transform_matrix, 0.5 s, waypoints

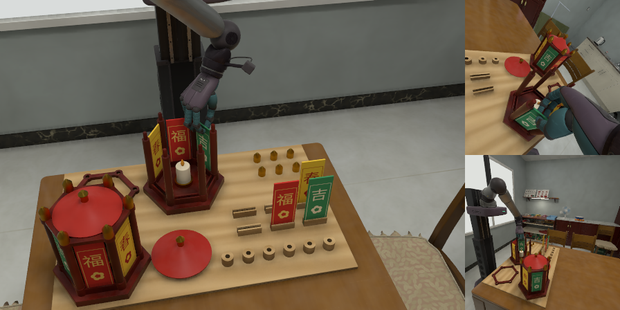R 418 11 975, -1 6 -100, 59 -81 -5, 5, tips 17 40 122, 22 61 122, 3 59 121, -10 40 66, -21 39 60. Base. Camera 1427 -115 1756, -74 15 -65, 19 98 0
matrix: 0.810 0.587 -0.007 0.418 0.586 -0.808 0.060 0.011 0.030 -0.053 -0.998 0.975; gripper: 0.005; thumb: 0.017 0.040 0.122; index: 0.022 0.061 0.122; middle: 0.003 0.059 0.121; ring: -0.010 0.040 0.066; little: -0.021 0.039 0.060
base: 0.000 0.000 0.000

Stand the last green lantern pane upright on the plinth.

matrix: 0.810 0.587 -0.006 0.438 0.586 -0.808 0.060 0.033 0.030 -0.052 -0.998 1.054; gripper: 0.022; thumb: 0.016 0.029 0.124; index: 0.024 0.065 0.125; middle: 0.005 0.065 0.124; ring: -0.010 0.041 0.065; little: -0.021 0.039 0.059
